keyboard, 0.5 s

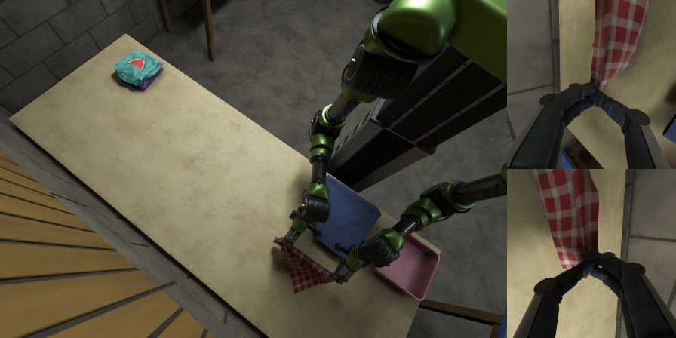R 208 974 71, -38 74 -56, -41 -68 -61, 0, tips 0 -5 144, 12 3 145, -12 4 146. L 393 974 -54, -38 74 -56, 41 68 61, 0, tips 0 8 145, 12 -2 146, -12 -3 147. Base. Camera 1113, 8 93 35, 100 -8 0

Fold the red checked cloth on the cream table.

R> d4 r4 w5 k1 L> d3 r5 w4 k1
